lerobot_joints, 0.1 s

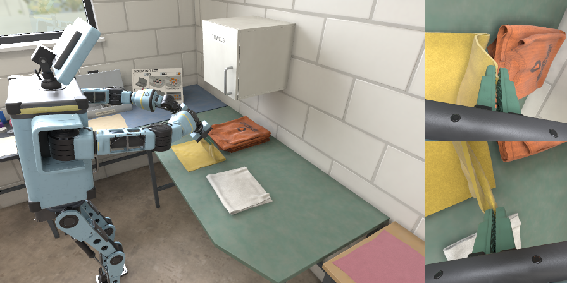R joints 88 9 -94 54 -127 59 -28, 683 -84 154, 57 -5 -82, 82 -6 57, 3. L joints 79 25 -78 64 -136 52 135, 701 192 156, 66 -5 -75, 75 -6 66, 4. Torso joints 512. Base. Camera 34 -1202 950, 43 73 -52, 86 -52 -1
{"right_j1.pos": 87.9, "right_j2.pos": 8.7, "right_j3.pos": -94.2, "right_j4.pos": 54.4, "right_j5.pos": -126.6, "right_j6.pos": 59.4, "right_j7.pos": -27.8, "right_grip.pos": 3, "left_j1.pos": 78.8, "left_j2.pos": 25.0, "left_j3.pos": -78.4, "left_j4.pos": 64.0, "left_j5.pos": -135.6, "left_j6.pos": 51.9, "left_j7.pos": 134.8, "left_grip.pos": 4, "t1.pos": 511.5, "forward.pos": 0.0, "left.pos": 0.0, "turn_left.pos": 0.0}

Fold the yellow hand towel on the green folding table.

{"right_j1.pos": 86.6, "right_j2.pos": 9.6, "right_j3.pos": -94.4, "right_j4.pos": 57.0, "right_j5.pos": -125.4, "right_j6.pos": 61.4, "right_j7.pos": -27.2, "right_grip.pos": 0, "left_j1.pos": 77.5, "left_j2.pos": 27.5, "left_j3.pos": -80.5, "left_j4.pos": 68.8, "left_j5.pos": -136.7, "left_j6.pos": 52.6, "left_j7.pos": 138.4, "left_grip.pos": 2, "t1.pos": 512.0, "forward.pos": 0.1, "left.pos": 0.1, "turn_left.pos": 0.0}
